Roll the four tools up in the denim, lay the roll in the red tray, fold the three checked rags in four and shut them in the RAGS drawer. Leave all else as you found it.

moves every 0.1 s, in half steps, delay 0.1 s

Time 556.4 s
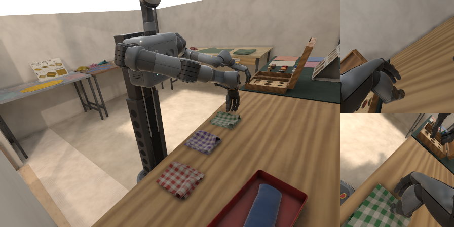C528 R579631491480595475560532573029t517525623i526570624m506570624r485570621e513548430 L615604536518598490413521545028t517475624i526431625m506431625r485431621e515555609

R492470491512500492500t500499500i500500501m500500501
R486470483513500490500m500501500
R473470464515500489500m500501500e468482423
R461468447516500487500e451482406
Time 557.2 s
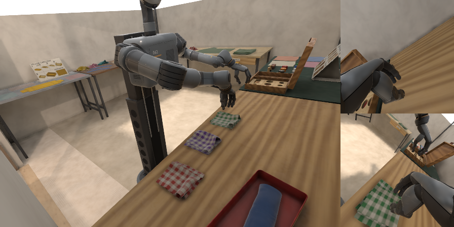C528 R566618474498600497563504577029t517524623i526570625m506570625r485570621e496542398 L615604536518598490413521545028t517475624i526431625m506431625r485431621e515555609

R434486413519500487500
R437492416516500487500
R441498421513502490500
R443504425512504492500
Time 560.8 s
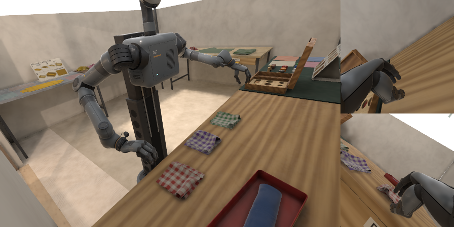C528 R462633394557578475572438469029t517524623i526570625m506570625r485570621e374562470 L615604536518598490413521545028t517475624i526431625m506431625r485431621e516555609

R464534499498516499500
R466538500500516497500
R466540500501514498500
R467542501500514500500
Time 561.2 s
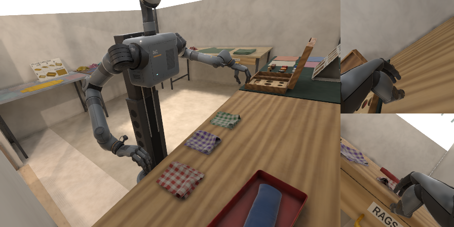C528 R454640393555577468567437461029t517524623i526570625m506570625r485570621e381567480 L615604536518598490413521545028t517475624i526431625m506431625r485431621e516555609

R469546503498514499500e524522521
R471548504498512499500e519518511
R472548505500510500500e519518508
R474550507500510500500e525522511
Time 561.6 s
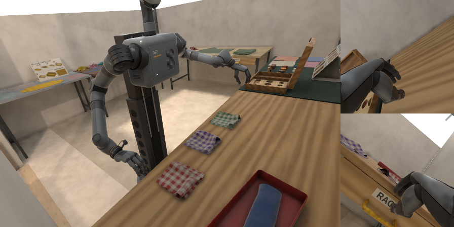C528 R448649394552577463562436455029t517524623i526570625m506570625r485570621e386572484 L615604536518598490413521545028t517475624i526431625m506431625r485431621e516555609

R477550509500510500500e526522509
R482540509
R488530508500504500500
hold
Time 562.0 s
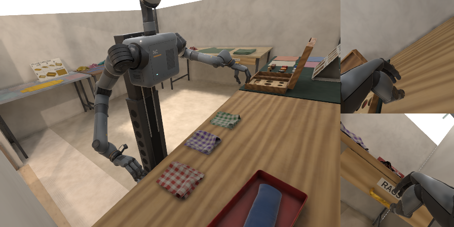C528 R443659396550577460559436452029t517524623i526570625m506570625r485570621e391576486 L615604536518598490413521545028t517475624i526431625m506431625r485431621e516555609

R499506502
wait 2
R507508498t500501501i500498500m500498500r500498500
R512516495t500504500i500496499
R519522493t500501500i500499500
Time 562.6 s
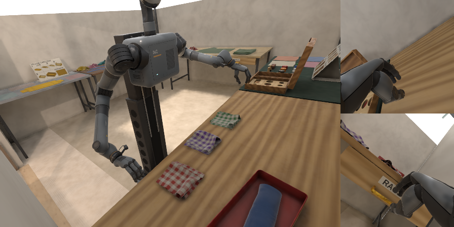C528 R443660396550577459559436451029t517524623i526569625m506570625r485570621e393578486 L615604536518598490413521545028t517475624i526431625m506431625r485431621e516555609

R523526491
R522526490i500501500
R519524490
R513524490
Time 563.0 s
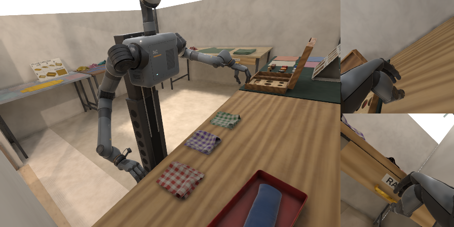C528 R447664394550576459559436451026t517526623i525568625m506568625r486568621e395582483 L615604536518598490413521545028t517475624i526431625m506431625r485431621e516555609

R513522490
R512520489
R511518491
R508514494
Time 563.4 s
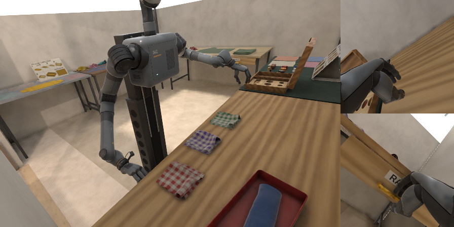C528 R450669392550577459559436451026t517525623i525568625m506568625r486568621e398586480 L615604536518598490413521545028t517475624i526431625m506431625r485431621e516555609

R504510495
hold
hold
hold
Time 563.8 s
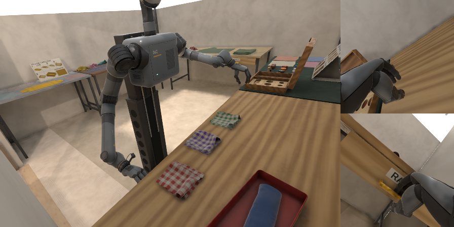C528 R452671391550577459559436451026t517525623i525568625m506568625r486568621e399587479 L615604536518598490413521545028t517475624i526431625m506431625r485431621e516555609

Rt500502500i500498500m500497500r500497500
Rt500504500i500496500m500495500r500495500
Rt500504500i500496500m500495500r500495500
Rt500504500i500495500m500495500r500494500
Rt500503500i500495500m500495500r500499500
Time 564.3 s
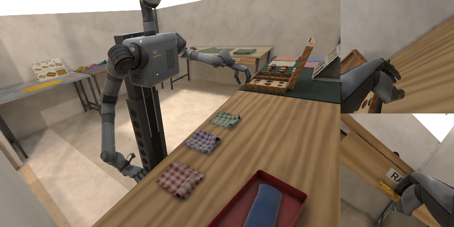C528 R452671391550577459559436451019t517528623i525565625m506564625r486564621e399587479 L615604536518598490413521545028t517475624i526431625m506431625r485431621e516555609

Rt500503500i500495500m500495500
R499504502t500504500i500495500m500499499
Rt500504500i500500499m500500499
Rt500504500i500501499
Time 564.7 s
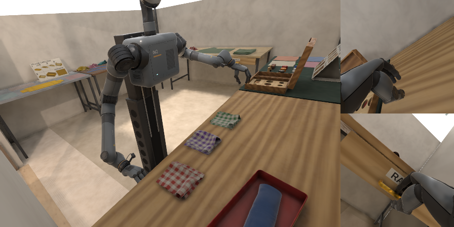C528 R452671391550577459559436451011t517533623i525560625m506561625r486564621e399587479 L615604536518598490413521545028t517475624i526431625m506431625r485431621e516555609

Rt500504500i500501500
Rt500504500
Rt500504500i500501500
Rt500504500
Rt500504500
